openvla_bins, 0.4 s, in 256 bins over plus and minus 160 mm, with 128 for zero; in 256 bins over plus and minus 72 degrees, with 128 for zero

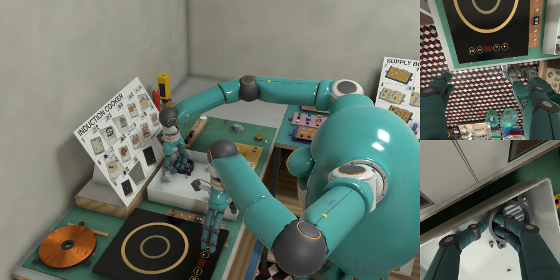R -126 106 1543, 6 79 61, 68 -49 55, 9, tips 0 -13 145, 12 13 146, -12 13 146. L 30 227 1067, 0 83 56, 48 -49 73, 126, tips 0 75 145, 12 -74 147, -12 -74 147. Base. Camera 976, 1 -83 -55

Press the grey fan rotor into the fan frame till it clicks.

129 120 122 128 128 128 31 128 126 128 128 128 128 128 128 128 128 128 128 128 128 128 255 128 128 128 128 128 128 128 128 128 128 128 128
